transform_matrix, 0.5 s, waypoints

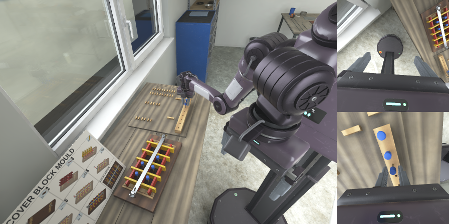R 18 -696 83, 0 0 -100, -49 87 0, 25. L 376 -24 520, 0 0 -100, 0 -100 0, 110. Base. Camera 602 56 854, -38 -64 -66, -84 55 -5
right matrix: -0.872 -0.490 0.000 0.018 -0.490 0.872 -0.005 -0.696 0.003 -0.004 -1.000 0.083; gripper: 0.025
left matrix: 1.000 0.000 -0.002 0.376 0.000 -1.000 0.002 -0.024 -0.002 -0.002 -1.000 0.520; gripper: 0.110
base: 0.000 0.000 0.000

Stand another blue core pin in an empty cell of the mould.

right matrix: -0.872 -0.489 -0.002 0.018 -0.489 0.872 -0.006 -0.696 0.005 -0.005 -1.000 0.092; gripper: 0.000
left matrix: 1.000 0.000 -0.001 0.376 0.000 -1.000 0.001 -0.024 -0.001 -0.001 -1.000 0.520
base: 0.000 0.000 -0.001
